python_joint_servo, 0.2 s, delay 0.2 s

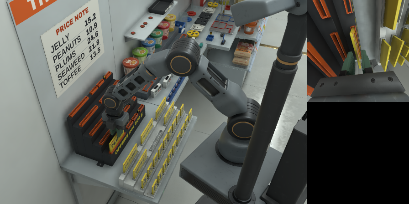R joints -27 40 97 0 43 -81, 491 224 947, 1 0 -100, -95 -32 -1, 20. Torso joints 575. Base. Camera -229 786 1897, 51 -56 -66, -74 -67 0
arm.servo_j([-0.480, 0.694, 1.695, -0.004, 0.744, -1.419])
arm.gripper.move(0.020)
torso.move(0.575)
base.move(0.000, 0.000, 0.000)

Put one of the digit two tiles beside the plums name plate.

arm.servo_j([-0.389, 0.521, 2.003, -0.004, 0.610, -1.509])
